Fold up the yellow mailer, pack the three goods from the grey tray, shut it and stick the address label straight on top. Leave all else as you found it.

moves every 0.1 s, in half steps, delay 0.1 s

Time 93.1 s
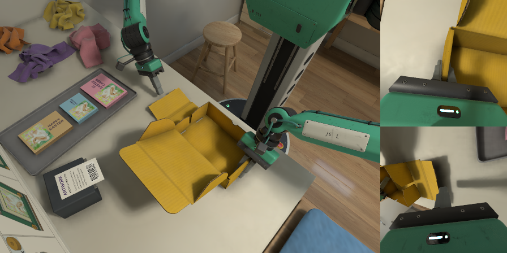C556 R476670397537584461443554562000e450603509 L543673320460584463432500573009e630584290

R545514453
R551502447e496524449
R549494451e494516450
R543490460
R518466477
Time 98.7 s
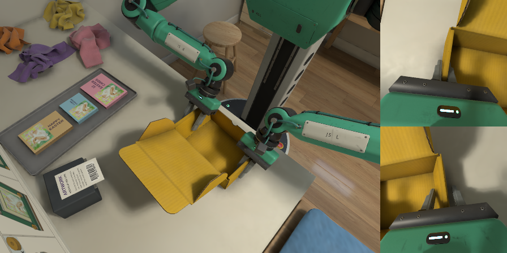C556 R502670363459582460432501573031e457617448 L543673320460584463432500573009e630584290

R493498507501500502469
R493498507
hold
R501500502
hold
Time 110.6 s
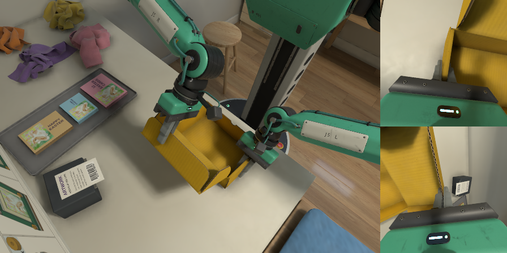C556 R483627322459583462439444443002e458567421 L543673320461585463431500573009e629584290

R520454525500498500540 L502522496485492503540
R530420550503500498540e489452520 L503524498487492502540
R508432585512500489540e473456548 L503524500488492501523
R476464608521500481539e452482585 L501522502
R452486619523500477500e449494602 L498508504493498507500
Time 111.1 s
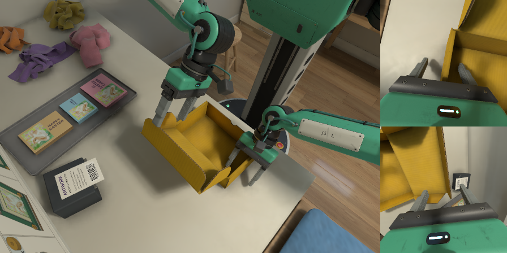C556 R486614335464587466437451440100e451559433 L543673319464584458429505570080e627585291

R442498619523500477500 L496486505494500509500e504500499
R437510613521498478500 L498440501493500507500e508472497
R430522606521498481500 L500398500493504505500e521448495
R422540594517496486500 L503408505496528501500e544438496
R416552579512494489500 L505448507498554494500e559444500
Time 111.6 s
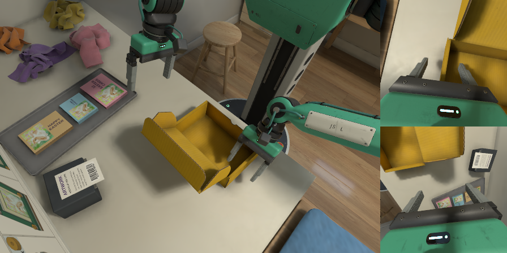C556 R469617365483597483431476432110e441562462 L543658320460582460433504574080e634575290

R415558570510494490500 L506474505499568491500e561450503
R412562567510494493500 L506486505500572490500
R414562568510494493500 L507492507500570490500e550474509
R412562569509496491500 L511492509502572489500e549490510
R415558567507496493500 L513494508502572489500
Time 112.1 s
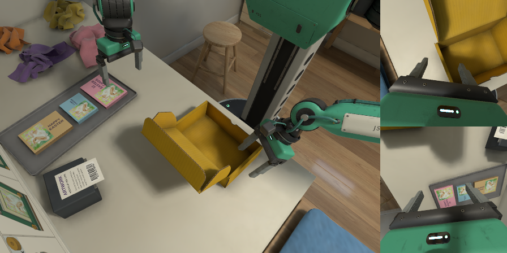C556 R445633384493599492434489426110e440570483 L545653322450586490492507599080e649566292

R417558566508494494500 L512494506501570492500
R421562561508494494500 L510496508501570492500
R429564555507494495500 L513498508500568490500
R445578544505496497500e502524506 L515508507499564491500e485516496
R470586526503498498500 L515518507500558493500e494546495
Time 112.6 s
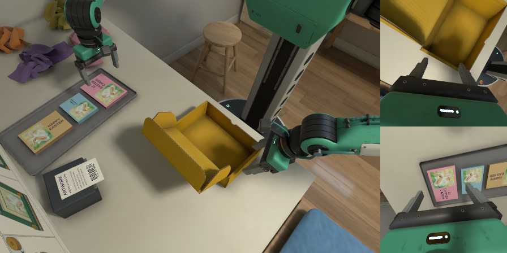C556 R424649400499600498437498422110e441576491 L547652323460590519550504587080e648558292

R490558510 L511516505502536496500
R498522504 L506508501502514499500
R501500502
L502498503
hold
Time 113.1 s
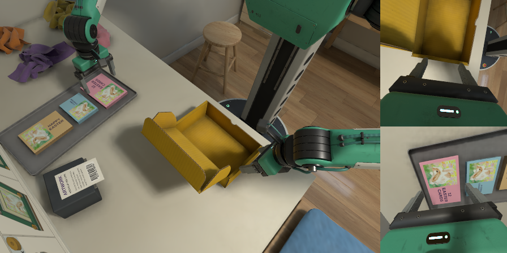C556 R420662403500600500438500422110e441580490 L549655324470591530572501569080e648564292

hold
hold
hold
L503498500
R503498500 L506498501
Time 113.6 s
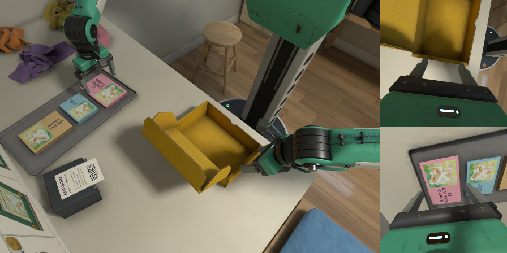C556 R420662403500600500438500422110e441580490 L549655324470591530572501569080e648564292

hold
R503498500
hold
hold
R501528504
R500556507500502500500
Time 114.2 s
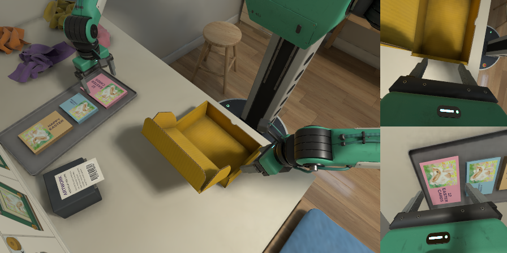C556 R420662403500600500438500422110e441580490 L550655324470591530572501569080e648564292

R501552504
R500530503
R501520502
R503518500
R503510500
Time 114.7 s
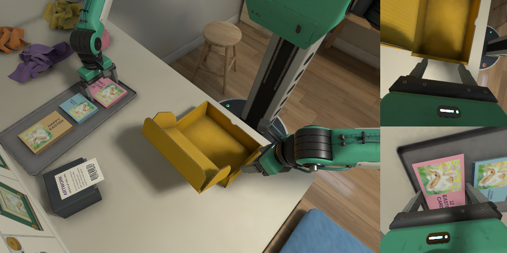C556 R420674404500600500437500422110e441586488 L550655324470591530572501569080e648564292

hold
hold
R501498502
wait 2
R501498502500500500460
R501498502500500500460
R501500502500500500460
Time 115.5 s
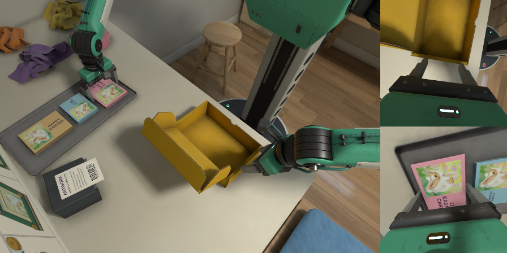C556 R420675404500600500437500422103e441586488 L550655324470591530572501569080e648564292

R503500500500500500490
R503500500500500500490
R501500502500500500490
R501496502
R501490502
R501478502
R501466502 L501498502
